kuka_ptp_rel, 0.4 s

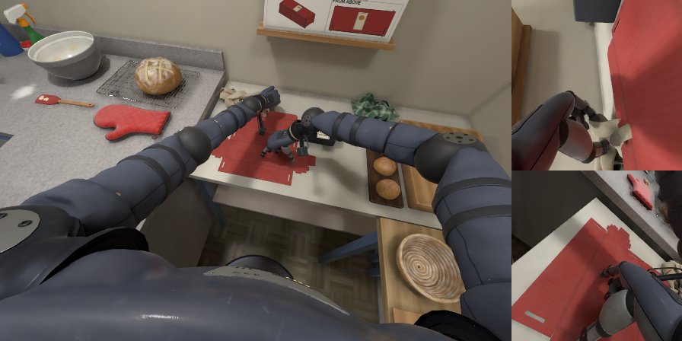R joints 74 12 -106 64 110 -42 -51, 545 32 17, 0 -9 -100, 0 100 -9, 73, tips 15 -12 123, 15 108 123, 6 43 75, -10 40 66, -22 39 60. L joints 57 3 -55 24 -146 6 137, 821 127 43, 71 33 -62, -52 84 -16, 18, tips 15 -24 125, 15 -71 126, 6 -43 74, -10 -40 66, -22 -39 59. Torso joints 780. Base. Camera 115 15 635, 49 12 -86, 23 -97 0

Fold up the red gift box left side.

R: PTP_REL {A1 -0.05, A2 -0.07, A3 0.04, A4 -0.16, A5 0.05, A6 -0.06, A7 -0.10}
R: SET_index({index_x -0.2, index_y -1.5, index_z 0.1})
L: PTP_REL {A1 0.03, A2 0.30, A3 -0.36, A4 0.25, A5 0.60, A6 0.05, A7 -0.18}
L: GRIP(18.1)
